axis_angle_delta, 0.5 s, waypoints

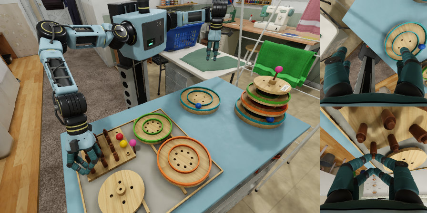R 360 -685 79, 28 -29 -91, 72 70 0, 4, tips 19 -10 129, 19 10 129, -19 6 128, -19 -5 128. L 425 136 223, 0 0 -100, 41 -91 0, 112, tips 19 66 131, 19 -66 131, -19 -66 131, -19 66 131. Base. Camera 728 -740 555, -48 61 -63, 80 60 -3

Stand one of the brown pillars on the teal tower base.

right position: 0.0 0.1 2.2; gripper: 0.0; thumb: 0.0 0.5 -0.2; index: 0.0 -1.0 -0.4; middle: 0.0 -0.6 -0.2; ring: 0.0 0.5 -0.2
left position: 0.0 0.0 0.0
